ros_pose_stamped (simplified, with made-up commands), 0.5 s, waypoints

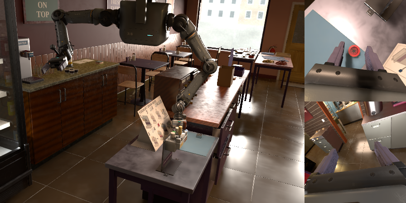R 497 -399 502, 96 14 -24, 9 -97 -22, 94. L 222 327 64, 55 18 -81, 32 -95 0, 54. Base. Camera 1877 451 860, -93 -18 -32, -21 98 6
right_pose: {position: {x: 0.4966, y: -0.3995, z: 0.5024}, orientation: {x: -0.787, y: 0.032, z: -0.605, w: 0.117}}
right_gripper: {position: 0.0940}
left_pose: {position: {x: 0.2225, y: 0.3274, z: 0.0636}, orientation: {x: -0.940, y: -0.152, z: -0.301, w: 0.049}}
left_gripper: {position: 0.0535}
base: {forward: 0.0000, left: 0.0000, turn_left: 0.000}

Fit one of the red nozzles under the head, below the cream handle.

right_pose: {position: {x: 0.4967, y: -0.3995, z: 0.5024}, orientation: {x: -0.787, y: 0.032, z: -0.605, w: 0.117}}
left_pose: {position: {x: 0.2238, y: 0.3269, z: 0.0236}, orientation: {x: -0.940, y: -0.152, z: -0.301, w: 0.049}}
